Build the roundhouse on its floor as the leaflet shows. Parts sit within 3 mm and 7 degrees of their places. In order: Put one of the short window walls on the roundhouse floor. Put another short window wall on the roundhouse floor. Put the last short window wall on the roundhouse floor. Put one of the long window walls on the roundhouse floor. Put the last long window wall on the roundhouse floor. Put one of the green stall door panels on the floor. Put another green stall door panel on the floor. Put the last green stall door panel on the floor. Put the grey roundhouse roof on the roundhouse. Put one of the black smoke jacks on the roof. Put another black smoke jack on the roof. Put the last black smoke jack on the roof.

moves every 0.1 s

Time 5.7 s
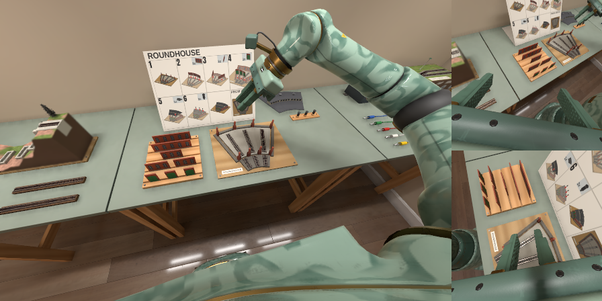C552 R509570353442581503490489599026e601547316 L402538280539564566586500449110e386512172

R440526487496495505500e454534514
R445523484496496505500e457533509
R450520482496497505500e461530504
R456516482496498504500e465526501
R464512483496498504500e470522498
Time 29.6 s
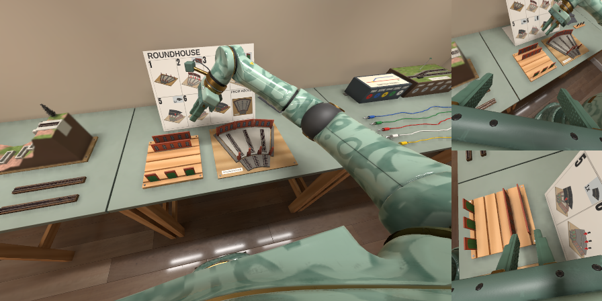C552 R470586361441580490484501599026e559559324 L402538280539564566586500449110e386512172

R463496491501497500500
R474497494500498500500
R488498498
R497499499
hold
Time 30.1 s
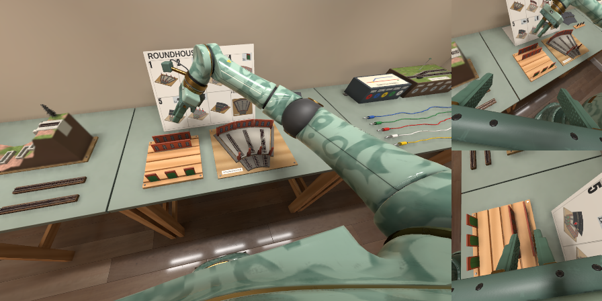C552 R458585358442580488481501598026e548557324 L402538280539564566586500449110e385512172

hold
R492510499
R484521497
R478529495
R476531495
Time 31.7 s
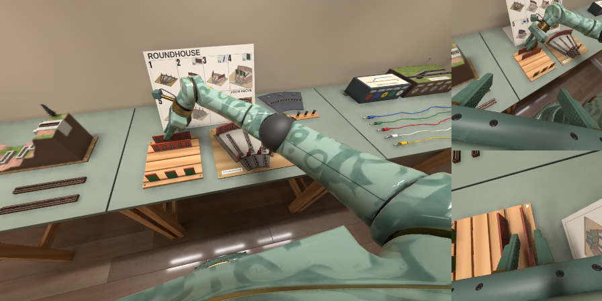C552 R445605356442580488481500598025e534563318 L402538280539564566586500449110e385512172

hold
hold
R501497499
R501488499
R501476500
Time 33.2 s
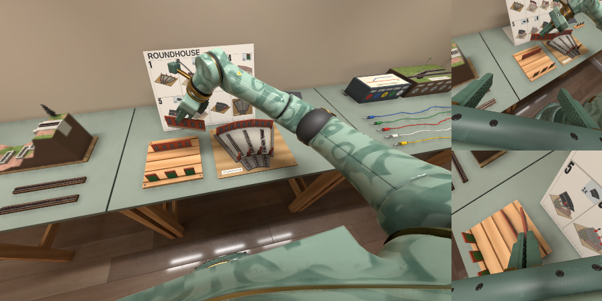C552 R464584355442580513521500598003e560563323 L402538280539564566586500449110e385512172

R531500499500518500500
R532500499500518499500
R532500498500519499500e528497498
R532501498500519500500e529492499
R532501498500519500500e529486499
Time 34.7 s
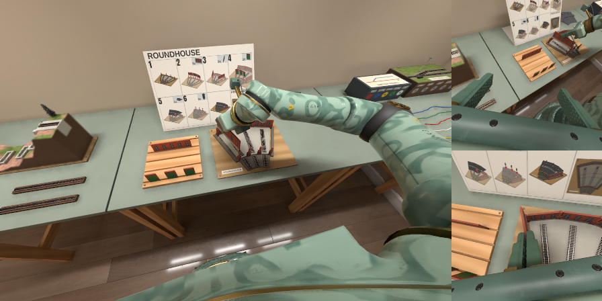C552 R502590353467580550583499555003e591556319 L402538280539564566586500449110e385512172

hold
R500504501
R500509502
R500513501
R500515500
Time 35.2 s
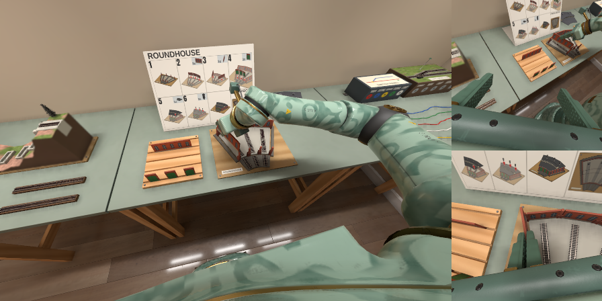C552 R502595354467580550583499555003e591557318 L402538280539564566586500449110e385512172

R500517500e501503499
R500518499e502498500
R501516499e501496500
R501513499e501497500
R501510500e500497501
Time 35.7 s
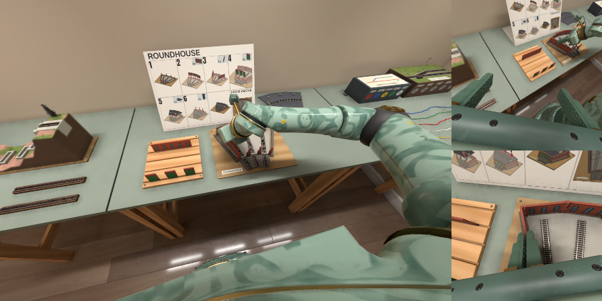C552 R502603354467580551583499555003e591558318 L402538280539564566586500449110e385512172

R501508500e500497501
R500504500e500498501
hold
R500500499
hold
R501500500500500500523
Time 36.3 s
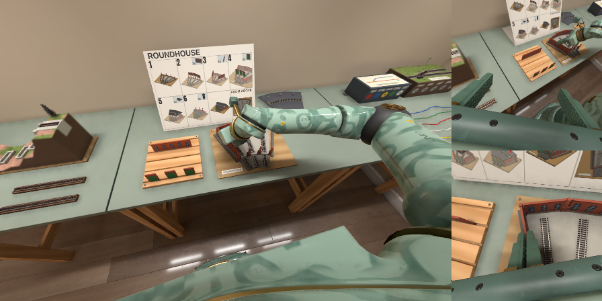C552 R502605354467580551583499555003e591557318 L402538280539564566586500449110e385512172

R500499500
hold
R500498499
R501496499
R502489497
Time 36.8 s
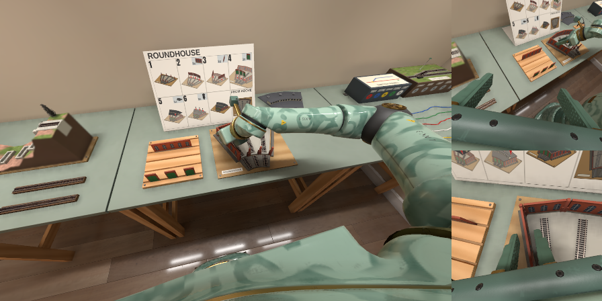C552 R502604353467580550583499555026e592556318 L402538280539564566586500449110e385512172

R502480495
R499472494500498500500
R495469494500495500500
R488476495499489500500
R482487497499484499500
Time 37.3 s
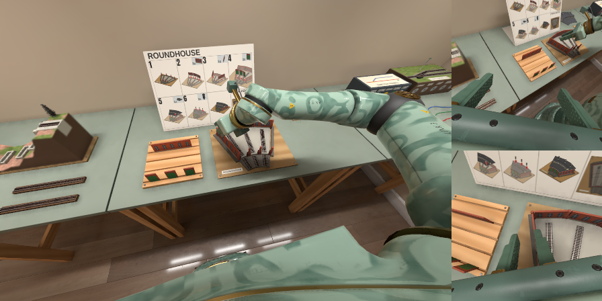C552 R499591351462580546577499564026e592550320 L402538280539564566586500449110e385512172

R478493498500482499500
R476495498500481500500
R475496498500481500500
R476496498500481500500
R476495498500481500500
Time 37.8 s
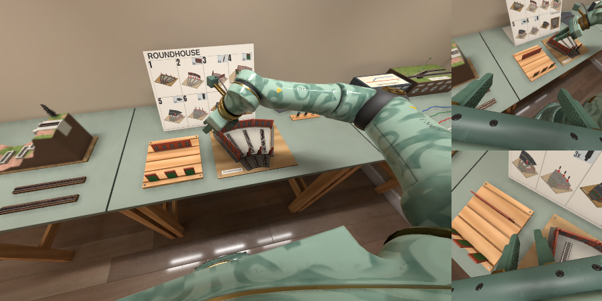C552 R486589350450581530550499586026e586549323 L402538280539564566586500449110e385512172

R476495498500481500500
R476495498500482500500
R476496498500482500500
R477496498499481499500
R477496498499481499500
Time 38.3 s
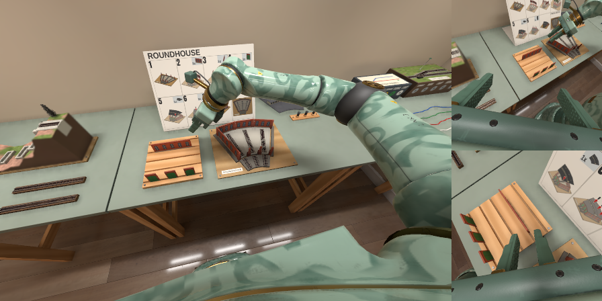C552 R474587349444582511518500598026e575548326 L402538280539564566586500449110e385512172

R477496498500481500500
R478496497500482500500
R479496497500482500500
R480496498500483500500
R484497499500487500500
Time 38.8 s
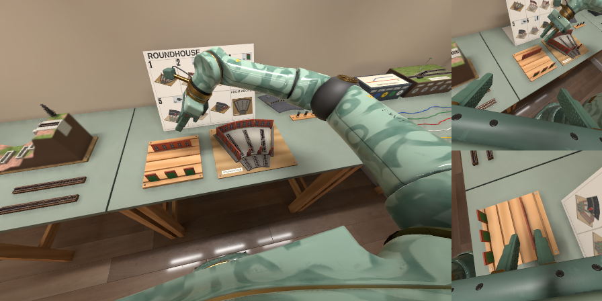C552 R462585348444582492486501599026e562546327 L402538280539564566586500449110e385512172

R490498499501491500500
R495498499
R499498499500499500500
hold
hold
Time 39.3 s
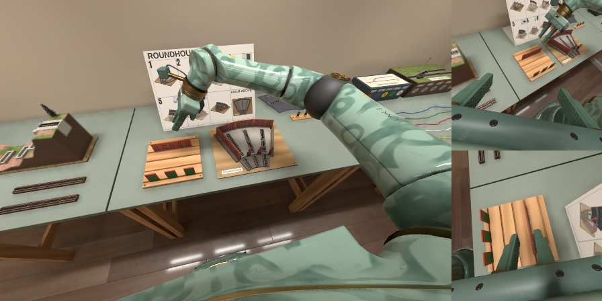C552 R460585348445582489481500598026e558545327 L402538280539564566586500449110e385512172

R493511499
R484522497
R478531495
R476532495
R480529496
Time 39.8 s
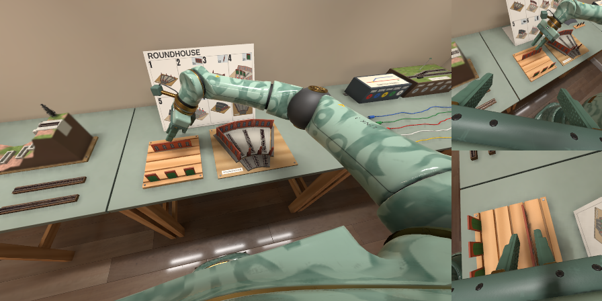C552 R452596347445583489481501598026e550550326 L402538280539564566586500449110e386512172

R486522497
R492517498
R495513498
R497508500
hold
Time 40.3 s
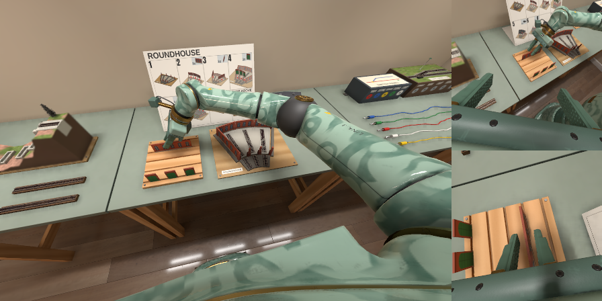C552 R447605346445583489481500598026e544555324 L402538280539564566586500449110e385512172

hold
R501499499
hold
hold
R500499500500500500474
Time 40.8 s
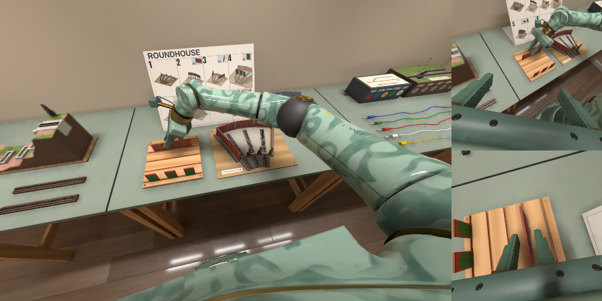C552 R447605346445583489481500598026e544555324 L402538280539564566586500449110e385512172

hold
hold
hold
R500498499
R500488499
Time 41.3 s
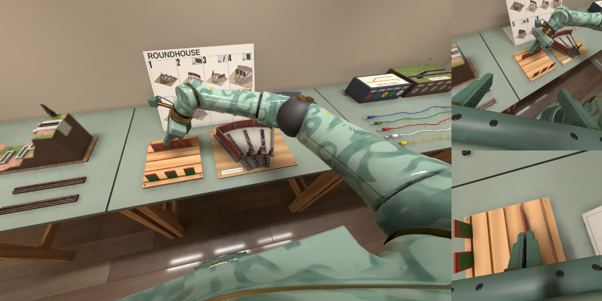C552 R447604345445583489481500598003e544555324 L402538280539564566586500449110e385512172

R501475500
R501460500
R502452500500501500500
R510460501500506500500
R520476504500511500500
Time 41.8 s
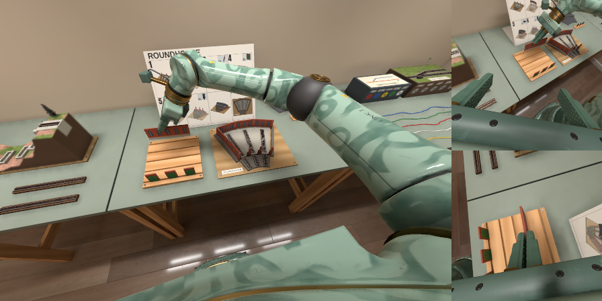C552 R450585346444583493487500599003e548545326 L402538280539564566586500449110e386512172

R529490506500515500500
R533496507500518500500
R534500506500519500500
R534500506499520500500
R534500507499520500500
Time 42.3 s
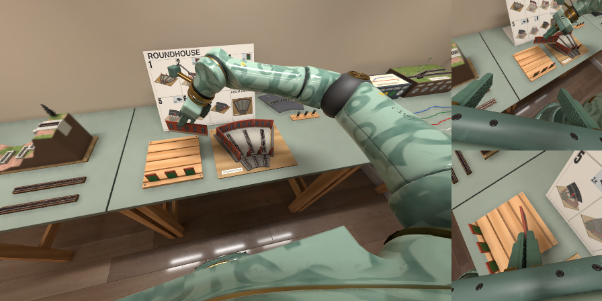C552 R465584349444582510517500599003e566544327 L402538280539564566586500449110e385512172

R534500507500519499500
R535500507500519499500
R535499507500520500500
R535500507500520500500
R535500507500519499500
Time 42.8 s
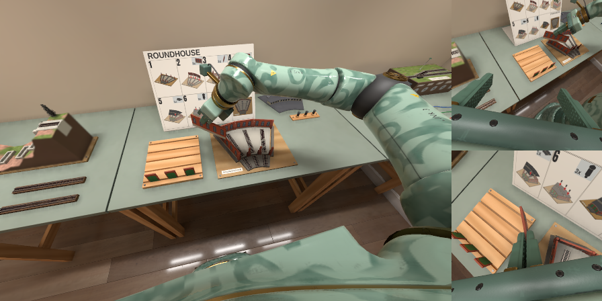C552 R484584353451582529551500586003e582543325 L402538280539564566586500449110e385512172

R536500507500519499500
R536500506500520500500
R536500506500520500500
R536500506500519499500
R536500506500519499500
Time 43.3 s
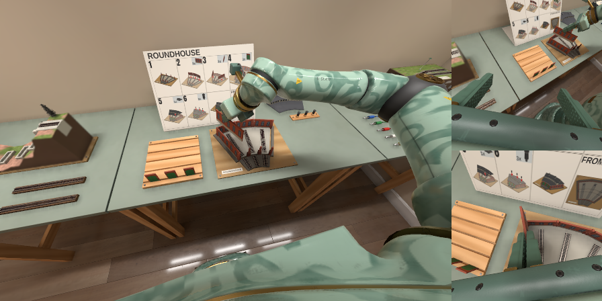C552 R505584357466582546580499560003e593542321 L402538280539564566586500449110e385512172

R536500506500520500500
R537500506500520500500
R537500506500520499500
R536500505500519499500
R536500505500519500500
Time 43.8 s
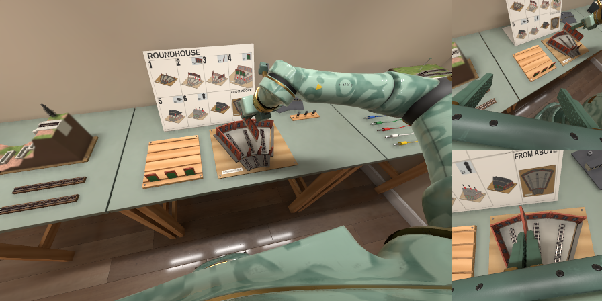C552 R524584360484582555596499528003e602540316 L402538280539564566586500449110e385512172

R537500505500520500500
R537500505500520499500
R537499505500520499500
R535499504500519500500
R532502503500519500500
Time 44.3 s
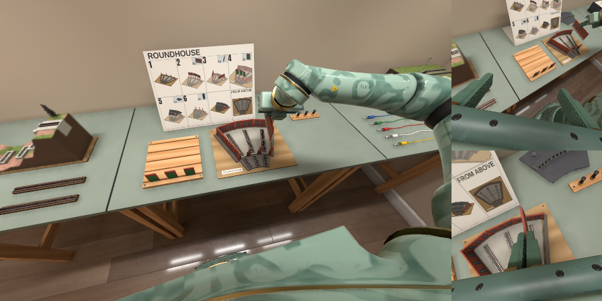C552 R543584362504582557600499493003e609539311 L402538280539564566586500449110e385512172

R526506502500517500500
R518512502500511499500e505499497
R511516501e504500497
R506511500e504500497
hold
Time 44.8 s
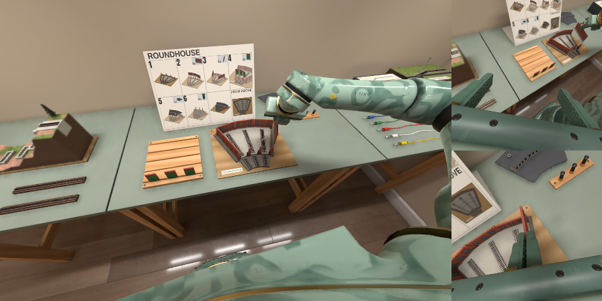C552 R550589363513582556598499480003e611539309 L402538280539564566586500449110e385512172

hold
R499499500
R499500500
R499505500
R500509499e499499501
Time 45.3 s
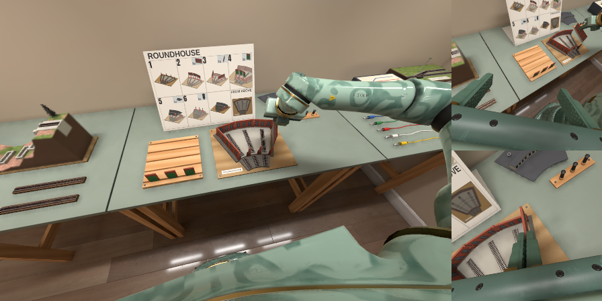C552 R550590363513582556598498480003e611540309 L402538280539564566586500449110e385512172

R500513499e499497501
R500515499e499498501
R500517499e498498502
R500519500e497498503
R500518500e497496503
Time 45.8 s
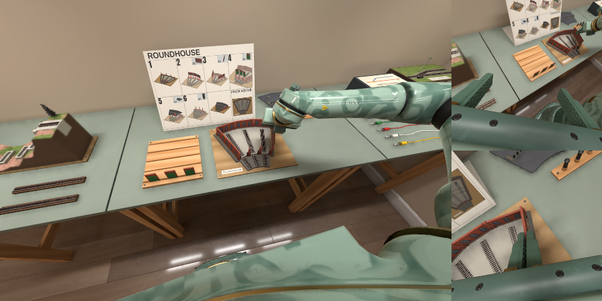C552 R550600363513582556598498480003e610538310 L402538280539564566586500449110e385512172

R500515500e496497503
R500512499e498498502
R500509499e498499502
R500505500e499499501
hold
